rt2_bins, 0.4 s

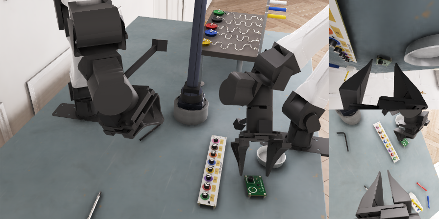R 296 -32 955, -22 36 -90, 35 90 28, 18. L 222 183 784, 64 11 -76, -19 98 -2, 58. Camera 846 102 1366, -80 -17 -57, -21 98 1

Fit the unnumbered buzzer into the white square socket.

0 128 128 128 128 128 128 195 125 116 171 121 123 126 59
